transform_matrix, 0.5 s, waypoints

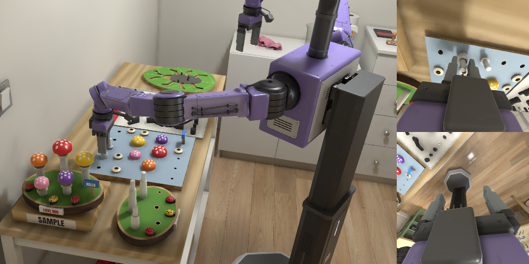R 397 -150 358, 0 0 -100, 0 -100 0, 94. L 579 434 65, 0 0 -100, 50 -87 0, 27. Camera -463 1342 983, 49 -70 -52, -79 -61 8
right matrix: 1.000 -0.001 0.000 0.397 -0.001 -1.000 0.000 -0.150 0.000 0.000 -1.000 0.358; gripper: 0.094
left matrix: 0.868 0.496 0.003 0.579 0.496 -0.868 0.004 0.434 0.005 -0.002 -1.000 0.065; gripper: 0.027

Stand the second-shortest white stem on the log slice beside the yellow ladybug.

right matrix: 1.000 0.002 0.000 0.397 0.002 -1.000 0.000 -0.149 0.000 0.000 -1.000 0.358
left matrix: 0.875 0.484 0.003 0.579 0.484 -0.875 -0.001 0.434 0.002 0.002 -1.000 0.067; gripper: 0.000
